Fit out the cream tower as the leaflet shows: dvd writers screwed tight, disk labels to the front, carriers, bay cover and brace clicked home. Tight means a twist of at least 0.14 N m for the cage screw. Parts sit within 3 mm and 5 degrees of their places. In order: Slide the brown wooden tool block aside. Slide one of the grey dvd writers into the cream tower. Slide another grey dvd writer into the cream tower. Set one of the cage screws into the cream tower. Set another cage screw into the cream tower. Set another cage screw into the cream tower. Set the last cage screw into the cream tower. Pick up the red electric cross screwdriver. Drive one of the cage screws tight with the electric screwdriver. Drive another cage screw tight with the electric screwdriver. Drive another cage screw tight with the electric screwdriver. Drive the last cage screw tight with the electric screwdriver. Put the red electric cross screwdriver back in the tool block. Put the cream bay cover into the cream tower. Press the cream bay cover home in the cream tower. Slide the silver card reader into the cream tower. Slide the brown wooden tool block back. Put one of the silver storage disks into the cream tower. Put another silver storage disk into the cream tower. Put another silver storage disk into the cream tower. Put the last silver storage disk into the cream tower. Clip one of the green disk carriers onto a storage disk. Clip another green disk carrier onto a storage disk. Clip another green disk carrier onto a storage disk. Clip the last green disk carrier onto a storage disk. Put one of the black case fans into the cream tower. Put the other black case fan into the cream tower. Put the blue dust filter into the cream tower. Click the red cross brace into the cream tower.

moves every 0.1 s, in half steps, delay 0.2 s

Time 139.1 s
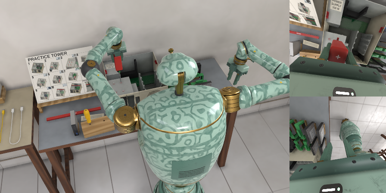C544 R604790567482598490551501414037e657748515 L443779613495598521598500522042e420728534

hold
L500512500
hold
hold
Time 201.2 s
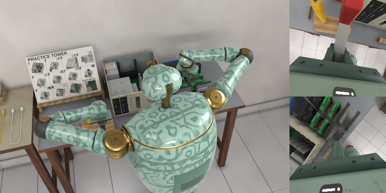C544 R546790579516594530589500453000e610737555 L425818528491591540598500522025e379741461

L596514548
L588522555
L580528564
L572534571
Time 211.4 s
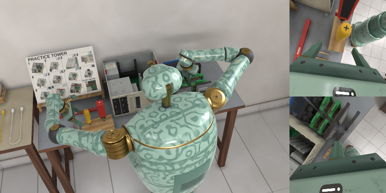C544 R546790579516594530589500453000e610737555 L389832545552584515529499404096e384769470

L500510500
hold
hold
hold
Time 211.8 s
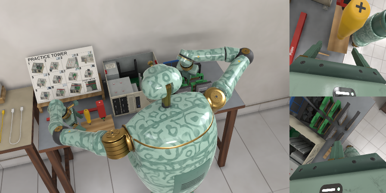C544 R546790579516594530588500453000e610737555 L389841545552584515529499404096e387774472

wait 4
L508518499
L513538500
L515544501
L513542500
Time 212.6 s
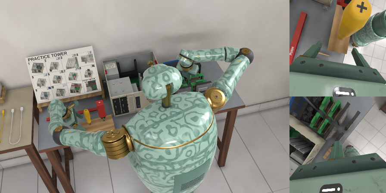C544 R546790579516594530588500453000e610737555 L389842545551584515529500404096e387775472

L511536501
L509532501
L504518501
hold
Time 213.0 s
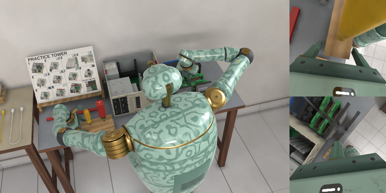C544 R546790579516594530588500453000e610737555 L392851545552584515529499404096e390780474

hold
L500498500500502500460
L500498500500502500460
L500500500500500500460
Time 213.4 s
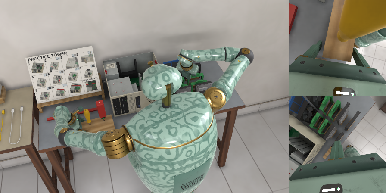C544 R546790579516594530588500453000e610737555 L393854546551584515529500404096e391781475

L500500500500498500460
L500500500500500500490e499492503
L500500500500500500490
L499500498500500500490
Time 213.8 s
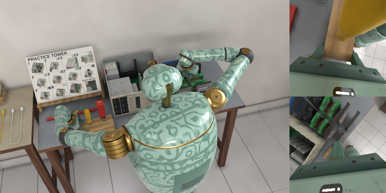C544 R546790579516594530588500453000e610737555 L393854546552584515528500404070e391781475

hold
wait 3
L523500507
L547500514
L563500519
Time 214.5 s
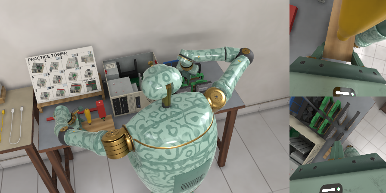C544 R546790579516594530588500453000e610737555 L393854546552584515528500404070e391780476

L563500519
L560498516500502500500
L551498513
L530498507
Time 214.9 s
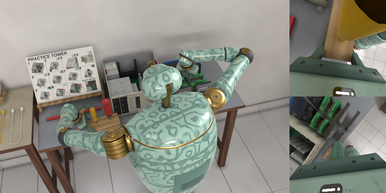C544 R546790579516594530588500453000e610737555 L404854549551585515529500404070e391780475

hold
hold
L502498499499500498526
hold
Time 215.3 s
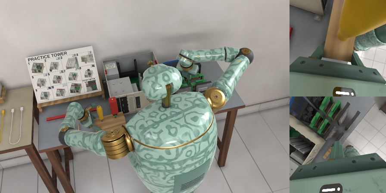C544 R546790579516594530588500453000e610737555 L410854551551585515528500404070e391781475

L500500500500500500500
hold
L497494499
L492470496
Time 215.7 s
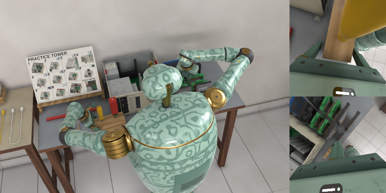C544 R546790579516594530588500453000e610737555 L411854551551585515528500404096e391781476

L487444494
L485424494e475456481
L488412496e474450485
L492402496e479450486
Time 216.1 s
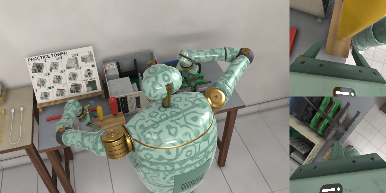C544 R546790579516594530588500453000e610737555 L409846550551585515529500404096e389778474

L497394499e481450487
L502390499e484448490
L501392497e487450494
L500392500e492448496
